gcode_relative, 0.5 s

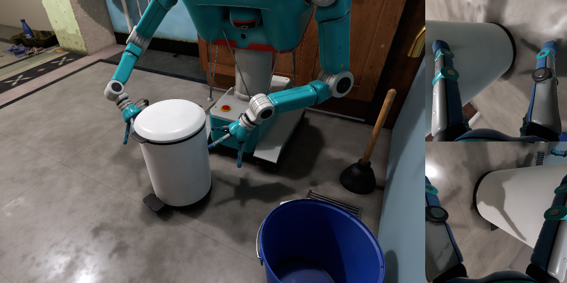R 440 -289 211, 8 69 -72, 77 41 48, 126, tips 0 -105 99, 104 0 100, 0 104 101, -104 0 100. L 390 59 217, 33 -53 -78, -84 22 -50, 126, tips 0 90 114, 91 0 113, 0 -94 111, -92 0 112. Camera 1060 454 871, -65 -43 -62, -51 86 -7

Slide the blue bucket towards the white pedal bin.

T1 G91 G1 X26.0 Y-2.4 Z1.4 A5.3 B0.6 C5.7 S126.1
T2 G91 G1 X7.2 Y50.2 Z15.5 A12.9 B-12.8 C6.2 S126.1
T2 M100 (thumb) 0.0 -9.1 7.0
T2 M100 (index) 13.1 0.0 -11.9
T2 M100 (middle) 0.0 -10.7 -10.7
T2 M100 (ring) -13.0 0.0 -12.4
